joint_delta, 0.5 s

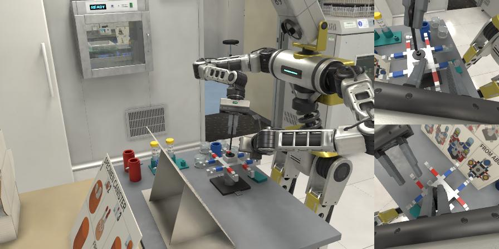R joints 80 39 -88 135 -125 68 41, 356 -8 226, 36 46 -81, 85 -53 8, 5. L joints 68 59 -90 113 -50 48 -90, 335 73 182, -21 -82 -53, -91 36 -19, 41. Torso joints 473. Base. Camera 959 1025 722, -35 -86 -36, -92 39 -3

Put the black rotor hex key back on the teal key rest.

R487553467514469376283495 B500500500
